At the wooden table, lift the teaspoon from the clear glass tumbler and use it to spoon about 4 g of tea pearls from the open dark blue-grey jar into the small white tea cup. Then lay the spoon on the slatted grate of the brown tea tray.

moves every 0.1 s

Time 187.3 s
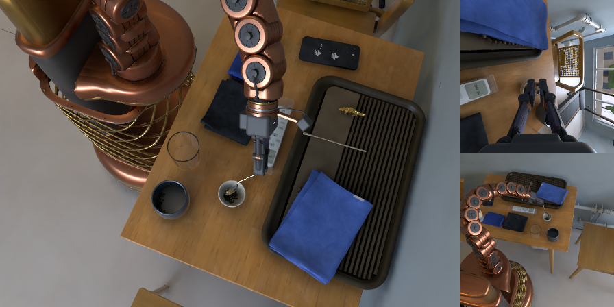C570 R517712319500569428464433435008e490642411

R488485494522487512500
R484495494523486513500
R479502494523485514500
R477503495524484515500
R476505494525484515500
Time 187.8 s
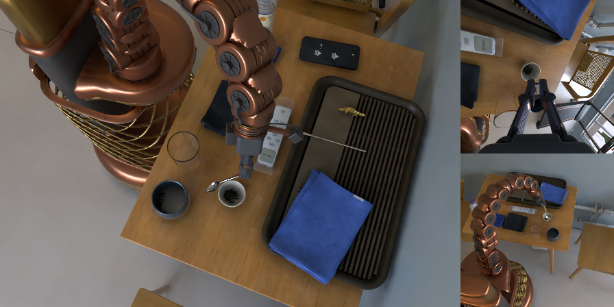C570 R507709316493594466503466406008e476627383

R476506495524485515500
R477509496522486514500
R479514497520488513500
R484512499514491509500
R491508500508495506500
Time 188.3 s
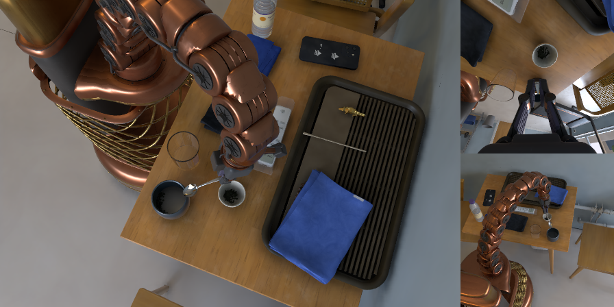C570 R496713314478597495527501404008e476632361

R495504501504497503500
R498503500502499502500
hold
hold
R500500500
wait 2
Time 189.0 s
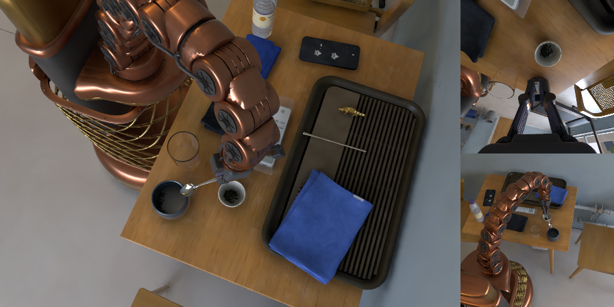C570 R496714314476597497528504404008e477633359

R494501498501501498500
R487501494501503495500
R477501490502506491500
R470502488502507489500
R470507489502506486500
